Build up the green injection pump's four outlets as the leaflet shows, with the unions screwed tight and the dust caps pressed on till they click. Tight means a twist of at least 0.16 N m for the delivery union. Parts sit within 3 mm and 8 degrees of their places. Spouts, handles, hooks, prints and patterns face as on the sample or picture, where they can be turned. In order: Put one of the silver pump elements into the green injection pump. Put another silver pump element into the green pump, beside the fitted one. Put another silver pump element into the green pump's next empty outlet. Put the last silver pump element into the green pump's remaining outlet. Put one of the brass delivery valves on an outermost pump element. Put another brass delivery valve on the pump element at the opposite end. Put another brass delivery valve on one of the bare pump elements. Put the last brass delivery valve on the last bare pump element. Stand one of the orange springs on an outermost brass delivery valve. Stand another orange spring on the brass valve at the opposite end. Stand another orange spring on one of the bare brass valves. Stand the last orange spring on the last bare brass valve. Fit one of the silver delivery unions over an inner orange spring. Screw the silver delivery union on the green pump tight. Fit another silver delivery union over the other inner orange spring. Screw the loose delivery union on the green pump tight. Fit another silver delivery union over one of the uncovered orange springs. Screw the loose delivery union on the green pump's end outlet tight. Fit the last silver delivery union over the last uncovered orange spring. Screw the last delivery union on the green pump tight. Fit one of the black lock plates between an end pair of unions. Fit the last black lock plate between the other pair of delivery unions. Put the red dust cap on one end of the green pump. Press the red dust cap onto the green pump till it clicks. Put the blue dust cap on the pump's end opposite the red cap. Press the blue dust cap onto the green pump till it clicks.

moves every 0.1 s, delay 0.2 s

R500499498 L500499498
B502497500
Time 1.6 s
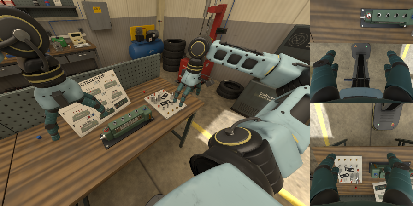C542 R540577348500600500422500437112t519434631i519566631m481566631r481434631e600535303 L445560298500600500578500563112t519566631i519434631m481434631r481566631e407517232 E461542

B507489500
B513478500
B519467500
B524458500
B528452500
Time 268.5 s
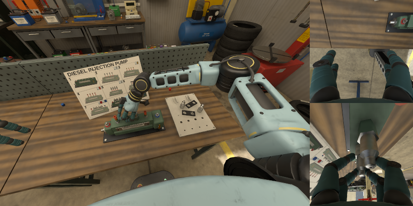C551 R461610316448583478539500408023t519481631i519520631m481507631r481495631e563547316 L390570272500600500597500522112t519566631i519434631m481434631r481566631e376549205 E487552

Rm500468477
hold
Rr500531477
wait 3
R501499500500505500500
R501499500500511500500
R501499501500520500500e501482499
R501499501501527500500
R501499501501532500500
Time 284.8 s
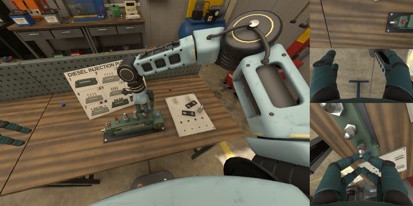C551 R492602321521597488547500588005t518489630i519510630m481505628r481495628e551523311 L390570272500600500597500522112t519566631i519434631m481434631r481566631e376550205 E487552

R494500495500574500500e512493498
R493500497500573500500
R493500499500570500500e511486494
R493500498499564500500t500516493i500475486m500480488r500520488e493464480
R495500500499551500500t500506498i500491497m500493497r500507497e479455472
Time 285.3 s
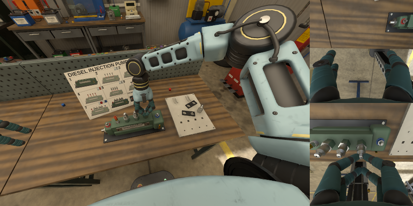C551 R488602319501597475600500503005t518489630i519510630m481505628r481495628e556520310 L390570272500600500597500522112t519566631i519434631m481434631r481566631e376550205 E487552

R497500501500537500500t500499500i500501500m500501500r500499500e474459471
R499500501501522500500t500497500i500503500m500503500r500497500
R500499500501509500500t500495500i500504500m500504500r500496500
R502497500500497500500
R504495500500485500500t500499500e505508507
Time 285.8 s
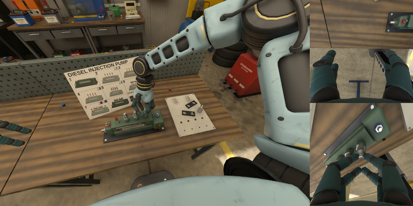C551 R486602319489597478589500454012t518486630i519514630m481508629r481492629e550507302 L390571272500600500597500522112t519566631i519434631m481434631r481566631e376550206 E487552

R506494499500468500500t500499500i500502500m500505501r500495501e512521517
R507493498500453500500t500499501i500502501m500507502r500493502e515532523
R509494499500440500500t500498501i500503501m500507502r500493502e508533521
R510496501501433500500e499526515
R510498503500429501500m500503501r500497501e491518509
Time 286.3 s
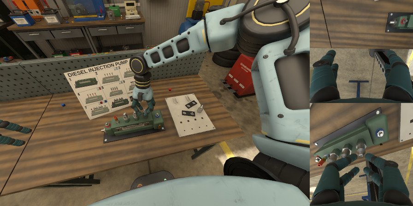C551 R488600318500597475600500500018t518483631i519517631m481515630r481485630e553514307 L390570272500600500597500522112t519566631i519434631m481434631r481566631e376550205 E487552

R509499504500427500500t500499500i500501500e489512505
R508500505500426500500m500502500e489508503
R507499506500426500500r500499500e492505501
R505500507500426500500m500501500e495503501
R504500508500427500500e499501500
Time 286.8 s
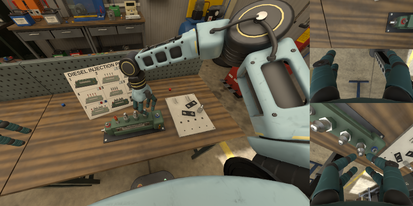C551 R492599321521597488551500586021t518482631i519518631m481518631r481482631e550520309 L390571272500600500597500522112t519566631i519434631m481434631r481566631e376550205 E487552

R501499508500427500500e502500500
R500499508500426500500e507500501
R497499507500426500500e511500501
R496500506500426500500e515501502
R495500505500426500500e519503502
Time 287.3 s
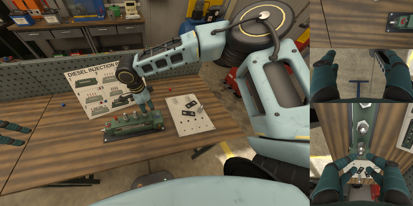C551 R492599325521597512449500586021t518482631i519519631m481519631r481482631e552520310 L390570272500600500597500522112t519566631i519434631m481434631r481566631e376550205 E487552

R494499503500426500500e522505503
R493499502501426500500e524507503
R492499500501427500500e526509503
R493500498500427500500e526512503
R493500496500426500500e526514503
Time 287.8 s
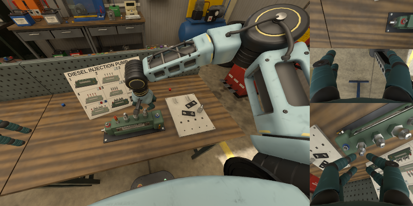C551 R488599327499597525400500498021t518482631i519519631m481519631r481482631e561521311 L390570272500600500597500522112t519566631i519434631m481434631r481566631e376550205 E487552

R494499495500426500500e524516503
R495499493500426501500e521518503
R496500492500426501500e517521504
R498500491500426501500e512521504
R500500491500426501500e506522505
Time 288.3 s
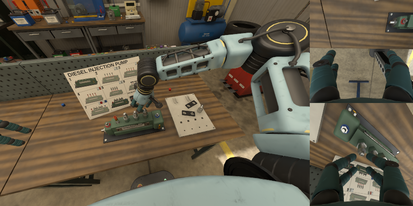C551 R485599325479597511453500412021t518482631i519519631m481519631r481482631e571528312 L390570272500600500597500522112t519566631i519434631m481434631r481566631e376550205 E487552

R501500491500426501500e501520505
R503499491500426501500
R504499490500426501500
R506500492500429501500e484516506
R507501493500435501500t500505500i500494500m500495500r500505500e482511505
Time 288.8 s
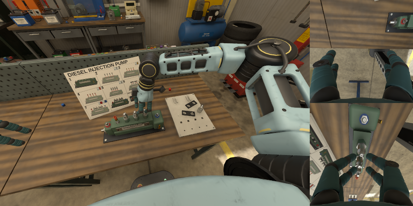C551 R485599321480597486554499416021t518482631i519519631m481519631r481482631e571536314 L390570272500600500597500522112t519566631i519434631m481434631r481566631e376550205 E487552

R506504495500449501500
R505507496500464501500t500505500m500495500r500505500
R504506498500479500500t500505500i500495500m500495500r500505500
Ri500496500m500495500r500504500
Rt500506497i500489495m500491496r500509496
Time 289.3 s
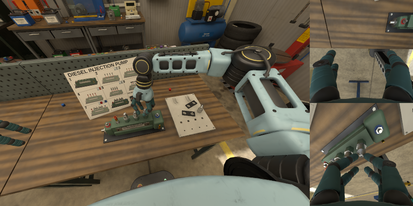C551 R487601319493597476595500469010t518487631i519513631m481513631r481487631e566541316 L390571272500600500597500522112t519566631i519434631m481434631r481566631e376550205 E487552

Rt500514493i500477488m500480489r500521489
Rt500519490i500470482m500475484r500526484
Ri500473483m500479487r500521487
Rt500519490i500471482m500478486r500522486
hold
Rt500519489i500470481r500523485
Rt500520489m500477485
hold
Ri500468479m500476484r500524483
R501499500500504501500t500521489
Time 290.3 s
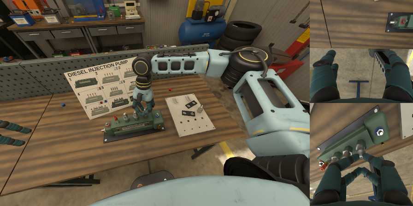C551 R487602319494597476596499472005t518489630i519510631m481505628r481495628e565541316 L390570272500600500597500522112t519566631i519434631m481434631r481566631e376550205 E487552

R500499500501510501500
R499500501501523500500
R497500502501539500500e510496498
R496500504500554500500
R496499506500564500500e514489496
R497499507500570501500e513485495
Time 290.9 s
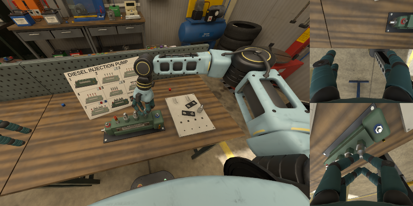C551 R486602319487597480584500445005t518489630i519510631m481505628r481495628e569540315 L390570272500600500597500522112t519566631i519434631m481434631r481566631e376550205 E487552

R498499508500573501500e509483495
R500499509500574501500e505481495
R502500509500574500500e498480496
R504500509500574500500e492479496
R506500508500574500500e486480497
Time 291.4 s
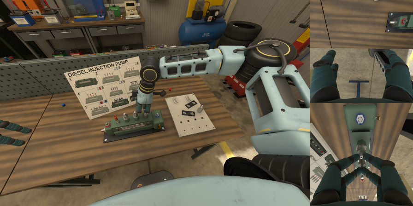C551 R484602323476597500498500400005t518489630i519510631m481505628r481495628e572533313 L390570272500600500597500522112t519566631i519434631m481434631r481566631e376550206 E487552

R507500507501574500500e482480497
R509499506501574500500e478483498
R510499504501574500500e475486498
R511499502501574500500e474489498
R511500500501574500500e473491498
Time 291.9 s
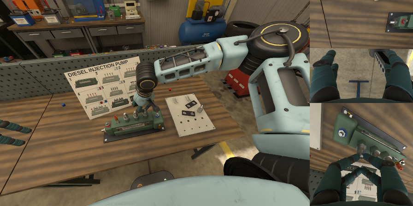C551 R486602327489597521412500453005t518489630i519511631m481505628r481495628e565526312 L390571272500600500597500522112t519566631i519434631m481434631r481566631e376550206 E487552

R511500498500574500500e473493498
R510500496500575500500
R510500495500574500500
R508499493500574500500e480500499
R507499492501574499500e483501499
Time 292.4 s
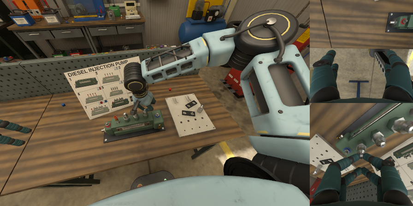C551 R491602326513597520416500554005t518489630i519510631m481505628r481495628e555523312 L390570272500600500597500522112t519566631i519434631m481434631r481566631e376549206 E487552

R505499491500574499500e487501499
R503500490500574500500e492502500
R501500490500574500500e497501500
R499500491500574500500e501501501
R497499492500574500500e504500501
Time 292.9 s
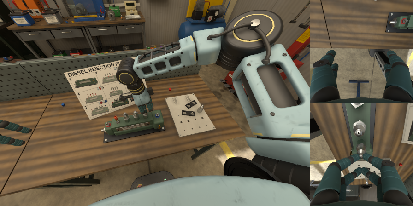C551 R493602323525597498506500600005t518489630i519510631m481505628r481495628e551523311 L390570272500600500597500522112t519566631i519434631m481434631r481566631e376549206 E487552

R496499493500574500500e508498500
R494499494500574500500e511495499
R493500496500574500500e514493498
R493499498500572500500e514490496
R493500497499568500500t501520489i499468478e504474487
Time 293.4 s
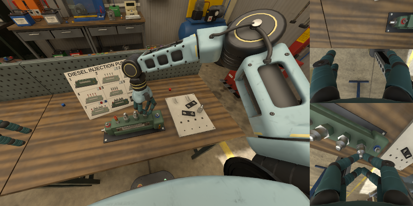C551 R490602319511597478590500543005t518489630i519510631m481505628r481495628e554522311 L390571272500600500597500522112t519566631i519434631m481434631r481566631e376549205 E487552

R494500499499558500500t501511495i500482491m500487493r500513493e486457475
R496499500500544500500t499500500i500501500m500499500r500500501e476454470
R498499501501529500500t499498500i500502500m500502500r500498500e478466474
R500499501501516500500t500496500i500504500m500504500r500496500
R501498500501503500500t500496500i500504500m500504500r500496499
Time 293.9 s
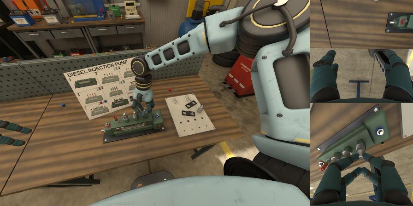C551 R486602318491597476592499462008t518488630i519512631m481506628r481494629e550508302 L390571272500600500597500522112t519566631i519434631m481434631r481566631e376550205 E487552

R503496500500492500500m500503500e503504503
R505495499500477501500t500499500i500503500m500505501r500495501e510515513
R506494498500460501500t501499501i500503500m500506502r500494502e515527521
R508494499500446500500t501498501m500506502r500493502e513535524
R509496501501436500500m500505502e503531519
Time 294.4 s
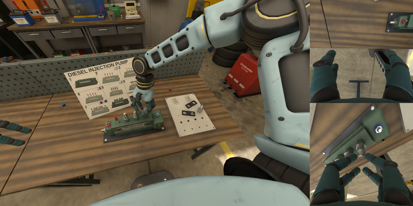C551 R487601319492597476595500468017t518484630i519516631m481512629r481489629e552510304 L390570272500600500597500522112t519566631i519434631m481434631r481566631e376549205 E487552

R510498502501431500500r500496501e494523512
R510499503500428500500m500502501e489515507
R508499504500427500500e488510504
R507500505500426500500m500501500e490506502
R506500507500426500500e493504501
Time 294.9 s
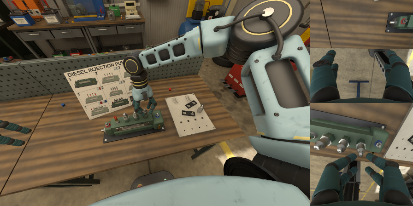C551 R491600319514597480582500558020t518482631i519518631m481517631r481482630e551519309 L390570272500600500597500522112t519566631i519434631m481434631r481566631e376550205 E487552

R505500508500426500500e497503501
R503499508500426500500e501500500
R501499508500426500500e505500501
R498499507500426500500e508500501
R497500507500427500500e512502502
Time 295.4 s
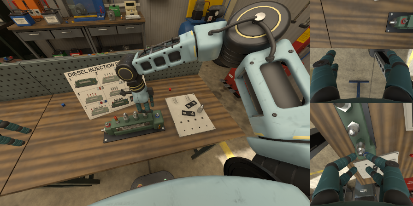C551 R493600323524597503489500599020t518482631i519518631m481518631r481482631e551520310 L390570272500600500597500522112t519566631i519434631m481434631r481566631e376549205 E487552

R495500506500427500500e516502502
R494499505500426500500e520503502
R493499503500426500500e523504502
R493500501500426500500e525508503
R493500498500426500500e526511503
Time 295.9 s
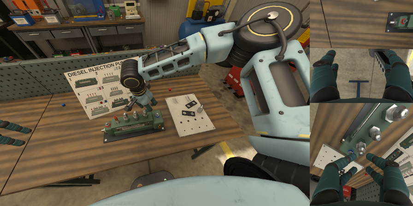C551 R490600327509597522408500539020t518482631i519518631m481518631r481482631e558520310 L390570272500600500597500522112t519566631i519434631m481434631r481566631e376550205 E487552

R493500497501426500500e526513503
R493499495501426501500e525516503
R494499494500426501500e523517503
R496499492500426500500
R497500492500426500500
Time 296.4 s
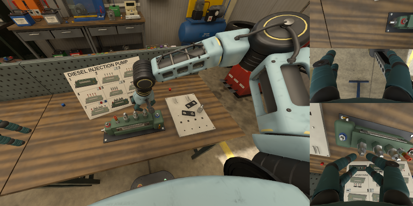C551 R486600326485597519421500439020t518482631i519518631m481518631r481482631e569526312 L390570272500600500597500522112t519566631i519434631m481434631r481566631e376550205 E487552

R499500491500426501500e509523505
R500500491500426501500e503521505
R503499491500426501500e498519505
R504499491500426501500e493516505
R506500491500428501500e488514505
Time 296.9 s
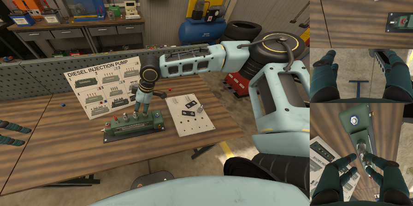C551 R484600322476597496515499401020t518482631i519518631m481518631r481482631e572534313 L390570272500600500597500522112t519566631i519434631m481434631r481566631e376550205 E487552

R507500492500431501500e484512505
R506502494500441501500t500505500i500496500m500495500r500504500
R506506496500456501500
R504507497500472500500t500505500i500496500m500495500
R503505498500486500500t500505500i500496500m500495500r500504500
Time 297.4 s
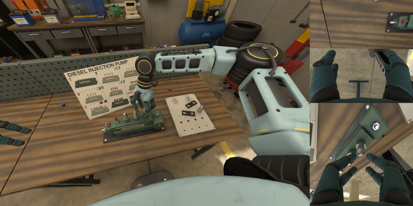C551 R486600319489597478590500455017t518484631i519517631m481516631r481483631e567539315 L390570272500600500597500522112t519566631i519434631m481434631r481566631e376550205 E487552

R502502499500494500500i500496500m500496500r500504500
Rt500500499i500496500
R502500499t500505498i500495498m500495498r500504499
Rt500512495i500484493m500485493r500514494
Rt500519491i500476486m500476486r500523487
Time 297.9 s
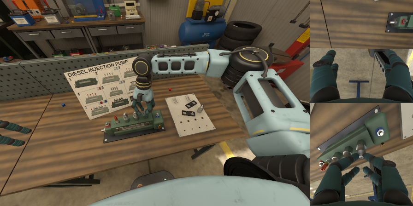C551 R487602319493597476596500472009t518487631i519513631m481510631r481489631e566541316 L390570272500600500597500522112t519566631i519434631m481434631r481566631e376550205 E487552

Rt500520489i500473484m500477485r500523486
Rt500519491i500474486m500480488r500520488
Ri500475486
hold
Rt500518491
R502500499500501500500
R501499499500507500500m500482489r500518489
R500499500500516500500t500517492i500476487
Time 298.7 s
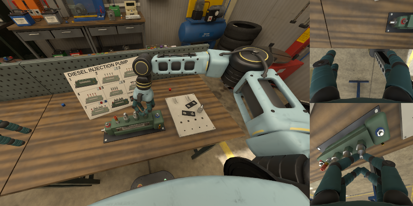C551 R487602319493597476596500472005t518489631i519511630m481504628r481494628e566541316 L390570272500600500597500522112t519566631i519434631m481434631r481566631e376550205 E487552

R498500501500532500500
R497500502500547500500
R497500504501560500500e516491496
R497500506500567500500e515485495
R498500507500572500500
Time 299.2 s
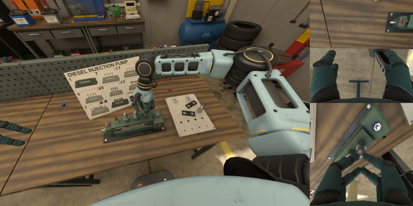C551 R485602320483597482572500431005t518489631i519511630m481504628r481494628e570540315 L390570272500600500597500522112t519566631i519434631m481434631r481566631e376550205 E487552

R499499508500573500500
R501499508500574501500
R503500508500574501500e495480496
R504500508500574501500e489480497
R506500507500574500500e483481498
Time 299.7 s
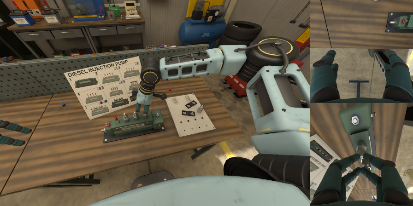C551 R484602324476597506477500403005t518490630i519511630m481504628r481494628e572533313 L390570272500600500597500522112t519566631i519434631m481434631r481566631e376550205 E487552

R508500506500574500500e479483498
R509500505500575500500m500483490r500517490e476484498
R510499503501575500500e474487498
R510499501501575500500e473490499
R510500500501574500500e473493499
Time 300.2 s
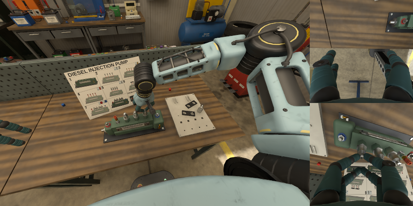C551 R487602327493597523404500472005t518490630i519512630m481504628r481494628e564526312 L390570272500600500597500522112t519566631i519434631m481434631r481566631e376549206 E487552

R510500498501574500500e474495499
R510500496501574500500e476497498
R509500494501574500500t500516493e479498498
R507500493500574500500
R506500492500574500500
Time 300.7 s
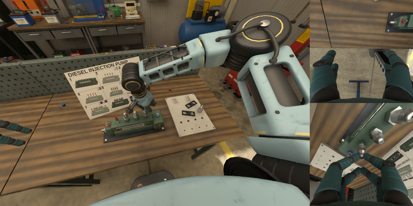C551 R491602326517597518429500571005t518490631i519511630m481504628r481494628e554523312 L390570272500600500597500522112t519566631i519434631m481434631r481566631e376549206 E487552

R504500491500574500500e491503500
R503500491500574500500t501516493i499477488m500484491r500516491e494502500
R500500491500575500500t501515493i499478488e498501500
R499500492500575500500m500485492r500515492e503500501
R497500493500575500500t500515493i499479489e507498500
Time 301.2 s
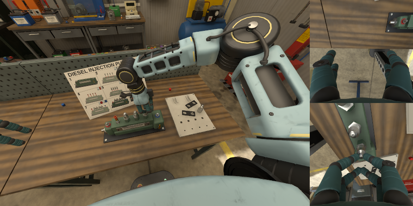C551 R493602322524597493527500596006t519489631i519511630m481504628r481494628e551524312 L390570272500600500597500522112t519566631i519434631m481434631r481566631e377549206 E487552

R496500494500574500500e510497500
R494500495500574500500e513495499
R494500497500574500500e515492497
R493500498499571501500e512484493
R493500498499565501500t500511495i500484492m500489494r500511494e493460479
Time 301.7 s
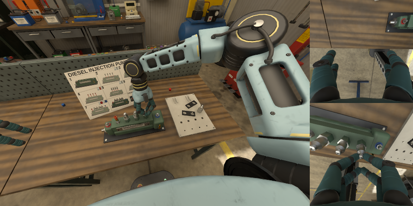C551 R490602319507597477597499524006t518489631i519511630m481504628r481494628e555522311 L390571272500600500597500522112t519566631i519434631m481434631r481566631e376550205 E487552

R495500499499552501500t500504499i500494498m500496498r500504498e479452471
R497499501500537500500t500499500i500501500m500501500r500499500e473457470
R499499501501522500500t500497500i500503500m500503500r500497500
R501499500501510500500t500495500i500505500m500505500r500495500
R502497500500497500500t500494500i500507500m500509501r500493501
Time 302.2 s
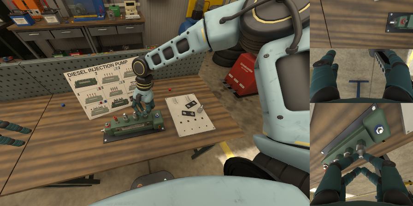C551 R487602319490597477590499457010t518487631i519513631m481506629r481492629e550507302 L390571272500600500597500522112t519566631i519434631m481434631r481566631e376550205 E487552

R504495500500486500500i500505500m500509502r500493502e506508507
R505494499500469501500i500502500m500508502r500494502e513522517
R507494498500454501500r500496501e515532523
R509495499500441500500m500503501r500497501e509534522
R510497501500433500500e498527516
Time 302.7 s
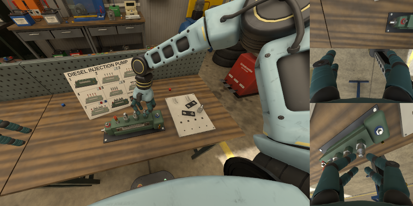C551 R488601318496597475598500482021t518481631i519518631m481516630r481484631e553512305 L390570272500600500597500522112t519566631i519434631m481434631r481566631e376549205 E487552

R510499503500429500500e491519509
R509500504500427500500m500501500e488512505
R508500505500426500500e489508502
R507499506500426500500e492505501
R505500507500426500500e495503501
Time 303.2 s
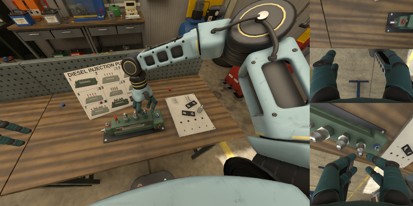C551 R492600320518597483568500573021t518481631i519518631m481518631r481482631e551519309 L390570272500600500597500522112t519566631i519434631m481434631r481566631e376550205 E487552

R504500508500427500500e499501501
R501499508500427500500e502499500
R500500508500426500500e507499500
R497499507500426500500e511500501
R496499506500426500500e515501502
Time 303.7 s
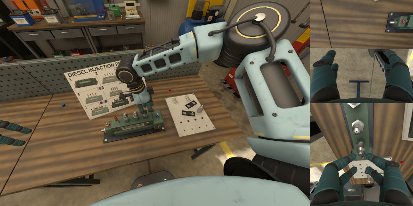C551 R492600324523597508469500595021t518481631i519518631m481518631r481482631e551520310 L390570272500600500597500522112t519566631i519434631m481434631r481566631e376550205 E487552

R495499505500426500500e519502502
R494500503500426500500e522504502
R493500502500426500500e524507503
R492500500500427500500e526509503
R492499498500427500500e526511503
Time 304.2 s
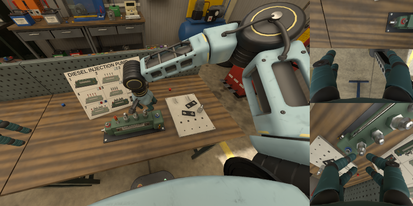C551 R489600327505597524402500519021t518481631i519518631m481518631r481482631e559521311 L390570272500600500597500522112t519566631i519434631m481434631r481566631e376550205 E487552

R493499496500426500500e526514503
R494499495501426501500e525517503
R495500493500426501500e522520504
R496500492500426501500e517521504
R498500491500426501500e512521504
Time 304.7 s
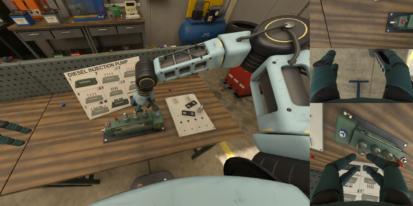C551 R485600325482597516435500424021t518481631i519518631m481518631r481482631e569526312 L390570272500600500597500522112t519566631i519434631m481434631r481566631e376550205 E487552

R500500491500426501500e505522505
R501499491500426501500e501520505
R503499491501426501500e493520506
R505499491500426501500e488518506
R506500492500429501500e487514505
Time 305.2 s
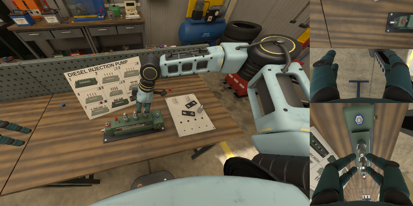C551 R484600322477597491534499406021t518481631i519518631m481518631r481482631e572535314 L390570272500600500597500522112t519566631i519434631m481434631r481566631e376550205 E487552

R507501493500435501500t500505500i500496500m500495500r500505500e483512505
R506504495500449501500e484509504
R505507496500464500500t500506500r500505500
R504506498500480500500t500506500i500496501m500495500r500505500
Ri500496501m500495500r500504500
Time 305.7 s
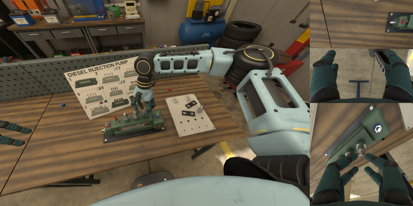C551 R487601319491597477593500463013t518486631i519515631m481514631r481486631e566540315 L390571272500600500597500522112t519566631i519434631m481434631r481566631e376550205 E487552

Rt500501500i500496500
Rt500505498i500496498m500496498r500505498
Rt500510495i500488494m500489494r500512494
Rt500514493i500483491m500484491r500517491
Ri500484492m500487493
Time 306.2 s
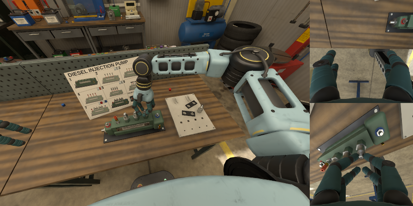C551 R487602319493597476596500471007t518488631i519512631m481507629r481493630e566541316 L390571272500600500597500522112t519566631i519434631m481434631r481566631e376550205 E487552

R502500499t500515493i500481490m500485492r500515491
Rt500517492i500477488m500482490r500518489
Rt500518491i500476487m500481489r500520488
Ri500476486
Rm500481489
R501499499500506500500
R500499500500516500500
R498499501500532500500
R497499503501550500500e513493497
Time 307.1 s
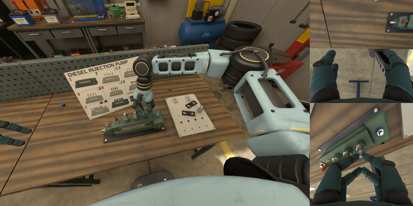C551 R487603319492597476594500465005t518489631i519511630m481506628r481495628e566541316 L390571272500600500597500522112t519566631i519434631m481434631r481566631e376550205 E487552

R496499505501563500500
R497499506500570500500e514485495
R498499507500573501500e509483495
R499499508500574501500e505481495
R501499508500574501500e500479495
